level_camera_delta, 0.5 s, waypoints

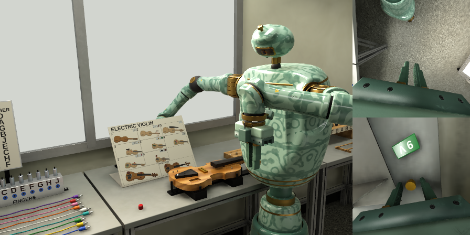R -81 668 1859, 5 100 -8, -48 10 87, 46. L 213 370 936, 0 100 0, 53 0 -85, 13. Base. Camera 684, -1 23 97, 100 3 0

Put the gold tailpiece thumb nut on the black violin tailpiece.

R500501500500501500454 L500500500 B500500500
